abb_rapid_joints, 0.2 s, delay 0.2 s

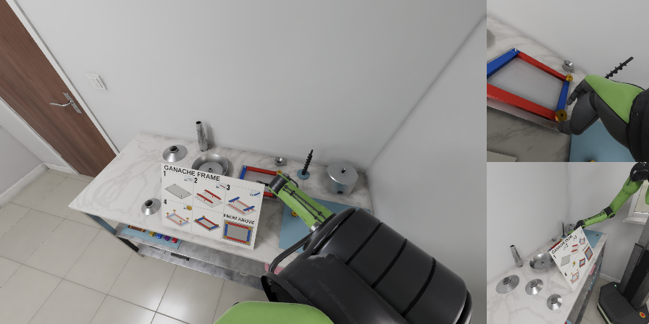R joints -4 34 79 -58 69, 416 -487 61, 1 1 -100, 49 -87 0, 26, tips 15 19 124, 15 75 125, 6 44 74, -10 40 66. Torso joints 943. Base. Head -38 48. Camera 112 -49 837, 53 -41 -74, -62 -79 0
MoveAbsJ [-3.6,33.7,79.0,-58.3,68.7], vmax, fine, tool0;
g_MoveTo 25.6;
Set_thumb [15.0,18.7,124.3];
Set_index [15.0,75.0,125.5];
Set_middle [6.0,43.7,74.4];
Set_ring [-9.8,40.3,66.0];
Set_torso [943.1];
Set_base [0.0,0.0,0.0];
Set_head [-38.0,48.1];

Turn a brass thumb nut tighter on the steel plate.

MoveAbsJ [-2.8,32.7,75.4,-54.1,63.9], vmax, fine, tool0;
g_MoveTo 26.1;
Set_thumb [15.1,18.6,124.3];
Set_index [14.8,75.1,125.5];
Set_middle [6.0,43.7,74.5];
Set_ring [-9.8,39.5,66.0];
Set_base [-0.1,0.0,0.0];
